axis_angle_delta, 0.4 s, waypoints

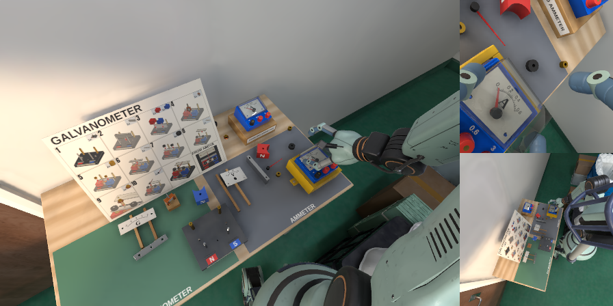R 391 -86 128, 59 30 -75, 73 -61 32, 87, tips 0 -59 146, 37 21 146, -45 28 147. Base. Camera 40 205 678, 53 -3 -85, -7 -100 0

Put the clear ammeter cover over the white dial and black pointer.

position: 0.2 -0.2 -1.2; rotation: 0.00 0.00 -1.00 1.9; gripper: 7.0; thumb: 0.0 0.7 0.0; index: 0.0 0.1 0.0; middle: 0.6 -0.9 0.0
base: 0.0 0.0 0.0
